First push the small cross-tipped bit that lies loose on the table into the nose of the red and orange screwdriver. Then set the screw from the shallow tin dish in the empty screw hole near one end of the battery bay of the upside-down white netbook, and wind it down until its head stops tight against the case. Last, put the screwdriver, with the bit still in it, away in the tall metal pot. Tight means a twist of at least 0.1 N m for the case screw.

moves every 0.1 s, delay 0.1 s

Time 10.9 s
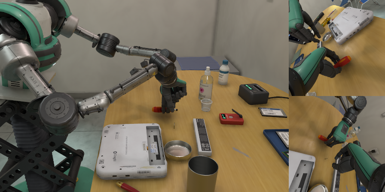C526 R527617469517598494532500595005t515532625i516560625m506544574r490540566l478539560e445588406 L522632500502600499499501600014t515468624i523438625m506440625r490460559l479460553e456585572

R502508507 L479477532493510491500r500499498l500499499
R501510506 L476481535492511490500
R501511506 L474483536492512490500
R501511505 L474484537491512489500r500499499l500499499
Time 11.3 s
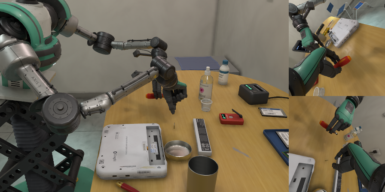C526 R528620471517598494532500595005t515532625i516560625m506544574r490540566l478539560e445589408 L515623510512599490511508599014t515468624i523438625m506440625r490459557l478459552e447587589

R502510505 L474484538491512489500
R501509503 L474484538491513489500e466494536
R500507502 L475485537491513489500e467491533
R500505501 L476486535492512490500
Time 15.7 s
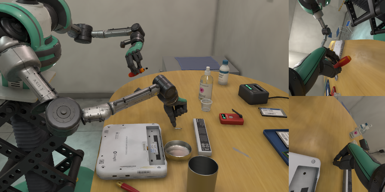C526 R530637474517598494532500595000t514541625i516552626m507544571r490540563l479539557e444594413 L493608543535583455553522582014t515468624i523438625m506440625r490458556l478458551e418582617

Ri502490497m500500497r500500497l501500497
Rt501506498i501494498r500500497l501500498
Rt501505498m500500498r500501498l500500498
Rt501504498i500497499m500501500r500501500l500501500
Rt501502499i500501500m500500502r500500502l500500501
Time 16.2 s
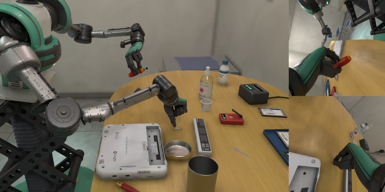C526 R530637474517598494532500595000t514540625i517551625m507543569r490540561l479539556e444594413 L493608543535583455553522582014t515468624i523438625m506440625r490458556l478458551e418582617

Rt501502499m500500504r500499503l500499503
Rt501503499i500501500r500499503
Rm500500503r500500502l500500502
Rr500500502
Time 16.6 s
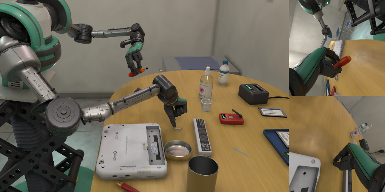C526 R530637474517598494532500595000t514539625i517550625m507544572r490540563l479539557e444594413 L493608543535583455553522582014t515468624i523438625m506440625r490458556l478458551e418582617

hold
Rl501500501
hold
Rt501503499
hold
hold
Rt501504499
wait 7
Rt501503499i500504501
Rt500493501i499514503
Rt500478502i498532503
Rt500460501i498543501
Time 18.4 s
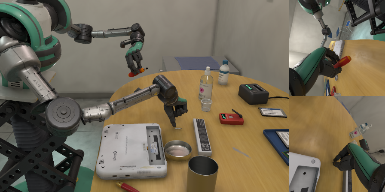C526 R530637474517598494532500595000t514538625i517552626m507544574r490540566l479539559e444594413 L493608543535583455553522582014t515468624i523438625m506440625r490458556l478458551e418582617

Rt501458498i499541497m500500501
Rt501468496i500526496
Rt501483496i500517495
hold
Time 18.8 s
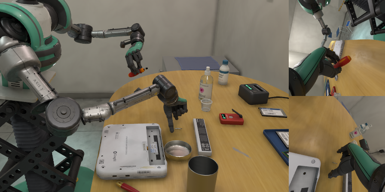C526 R530637474517598494532500595060t515494625i515596627m507544574r490540566l479539559e444594413 L493608543535583455553522582014t515468624i523438625m506440625r490458556l478458551e418582617

hold
R501500500500498501500t500504501i500497500
R503499500501496502500t500511502i500490501
R506498499501494504500t500515501i500490500
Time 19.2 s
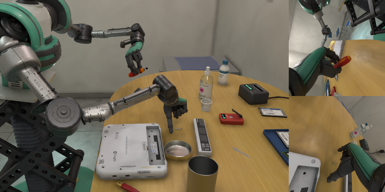C526 R530637474517598494531500595070t515487623i515602625m506544574r490540566l479539559e445594413 L493608543535583455553522582014t515468624i523438625m506440625r490458556l478458551e418582617

R508498498501492505500t500513498
R509499499501491506500t500510493 Lt502485496i499510497r499499500
R509499498501490507500t500511487i500495491
R509499499501490506500t500511485i500489483
